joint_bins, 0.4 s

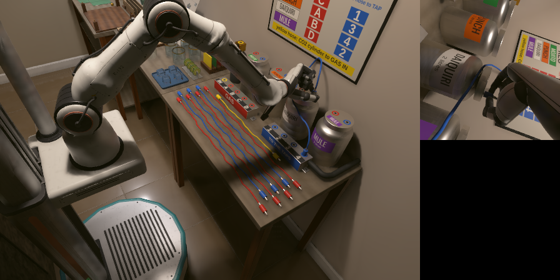R joints 16 42 95 -29 -47 -36, 885 -152 227, 84 -45 -32, 48 87 5, 1, tips 24 50 154, 26 81 156, 9 64 89, -14 61 79, -32 60 72. Torso joints 595. Base. Camera 69 -696 866, 36 59 -72, 87 -50 2

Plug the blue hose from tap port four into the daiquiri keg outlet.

128 129 128 129 127 127 0 127 125 129 127 131 130 128 128 128 128 128 128 128 128 128 128 128 128 128
